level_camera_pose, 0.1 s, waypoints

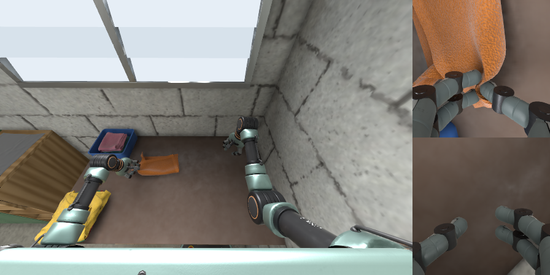R 138 651 447, -17 98 10, -69 -19 70, 29, tips 0 -24 146, 12 23 147, -12 23 147. L -401 718 362, 7 94 34, -19 35 -92, 0, tips 0 8 143, 12 -8 145, -12 -8 145. Base. Head 0 50. Camera 768, 0 77 64, 100 0 0
R535663362483598510431481570029t500500500i500500500m500500500 L400680341507594534481535408000t500500500i500500500m500500500 B500500500 E500500

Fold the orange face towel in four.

R535663362483598510431481570030m500501500 L398677329507595530481531407000t500476485i500522489m500521489 B500501500 E500495
